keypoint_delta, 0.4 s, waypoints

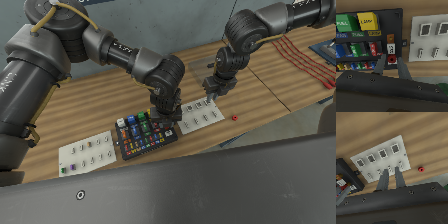R 195 486 336, 0 100 0, 97 0 23, 18. L -6 529 227, 0 100 0, 100 0 9, 32. Base. Camera 603, 0 88 48, 100 0 0

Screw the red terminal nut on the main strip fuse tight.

R500500500 L500499500469501497533501501 B500500500
